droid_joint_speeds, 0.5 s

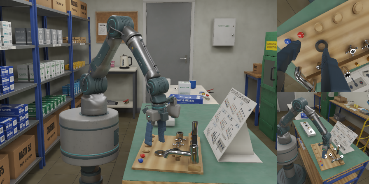R joints 47 35 105 8 40 -5, 414 -376 82, 6 6 -100, 74 67 9, 64. Torso joints 175. Base. Camera 395 -1672 528, -6 98 -17, 100 6 0

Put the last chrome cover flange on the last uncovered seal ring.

[-0.11, 0.15, 0.02, 0.04, -0.20, 0.06, 0.29, 0.000, 0.000, 0.000, 0.000]
